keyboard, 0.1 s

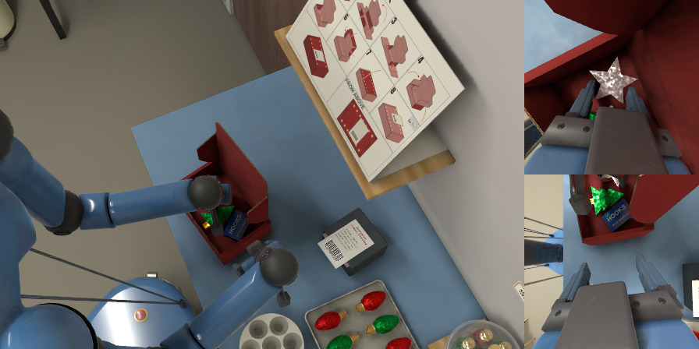R -65 1371 428, -27 89 36, 81 0 59, 84. L -171 1458 625, 0 93 36, 100 0 0, 58. Base. Camera 1479, -3 90 43, 100 3 0

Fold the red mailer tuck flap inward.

R> a10 f2 w14 L> d1 r15 s1 e2 j1
